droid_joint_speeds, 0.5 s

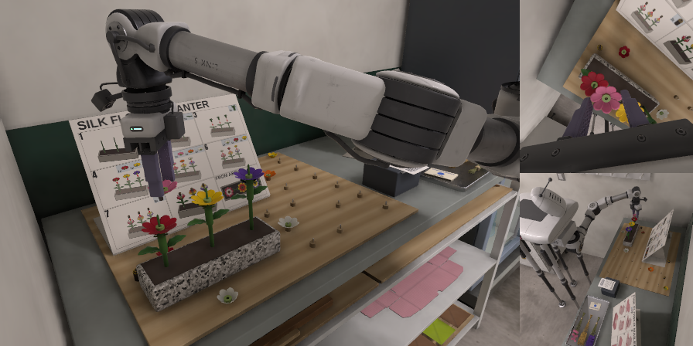R joints -90 107 83 63 77 103 154, 580 515 214, 0 0 -100, 77 -64 1, 46. Torso joints 615. Base. Camera 73 671 443, 75 -52 -40, -58 -81 -4

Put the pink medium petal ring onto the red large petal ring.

[-0.04, -0.06, 0.04, -0.02, 0.05, -0.05, 0.07, 0.60, 0.000, 0.000, 0.000, 0.000]
